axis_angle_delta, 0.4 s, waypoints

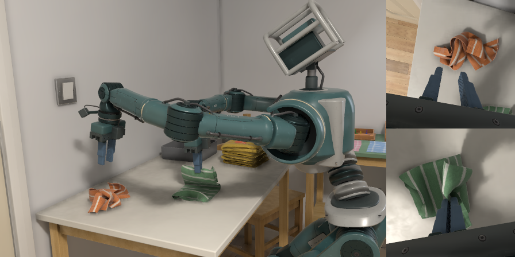R 378 129 861, -1 -5 -100, 6 -100 5, 3. L 579 365 940, 20 1 -98, 0 -100 -1, 29. Base. Camera -162 1244 1237, 44 -88 -19, -90 -44 -4

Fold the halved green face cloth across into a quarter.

right position: -0.2 3.3 -1.8; rotation: -0.15 -0.83 0.54 0.6; gripper: 0.4
base: 0.0 0.0 0.0
